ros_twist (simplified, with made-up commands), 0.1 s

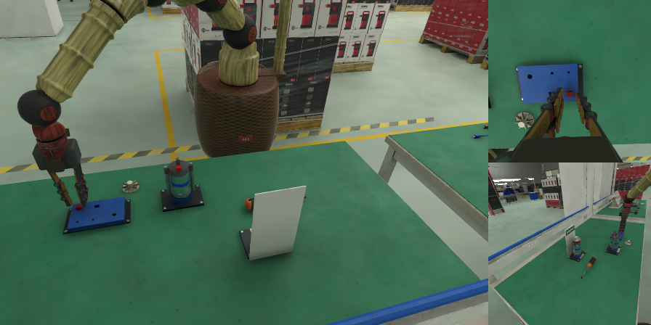R 524 -566 62, 0 0 -100, 6 -100 0, 27. Base. Camera 1233 -266 677, -77 20 -60, 22 98 4

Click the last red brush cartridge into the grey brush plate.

twist: {linear: {x: 0.000, y: 0.000, z: 0.000}, angular: {x: 0.00, y: 0.00, z: 0.00}}
gripper: {position: 0.027}
cmd_vel: {linear: {x: 0.000, y: 0.000}, angular: {z: 0.00}}
